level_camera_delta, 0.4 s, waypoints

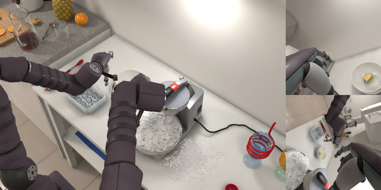R 12 796 683, 39 82 42, -73 0 68, 82, tips 15 -25 137, 15 109 140, 7 35 80, -9 32 70, -22 32 62. L -167 969 1002, 7 91 42, -16 42 -89, 82, tips 15 25 137, 15 -109 140, 7 -35 80, -9 -33 70, -23 -32 62. Camera 1175, -1 75 66, 100 1 0

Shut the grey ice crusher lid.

R499497497500500500499t500500501i500500500m500500499r500500500l500501499 L500500500500500500500t500500500i500500500m500500500r500500500l500500500
